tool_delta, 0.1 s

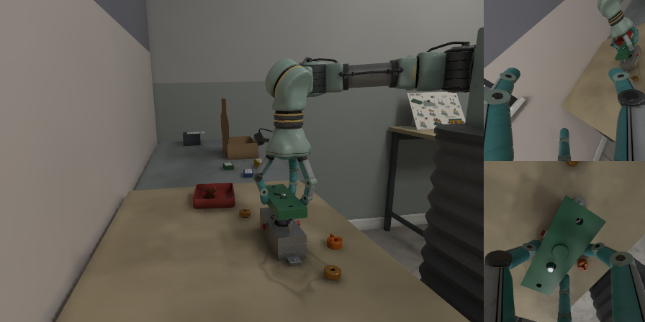R 94 232 649, 0 100 0, 99 0 16, 68, tips 0 -48 147, 32 20 146, -34 20 146. L 272 12 213, -89 11 44, 46 21 86, 142, tips 0 82 147, 71 -41 147, -71 -41 147. Base. Camera 337, 0 23 97, 100 2 0

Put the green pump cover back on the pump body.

R500500508500500500485t500520496i495486497m503488498 L500500500 B500500500
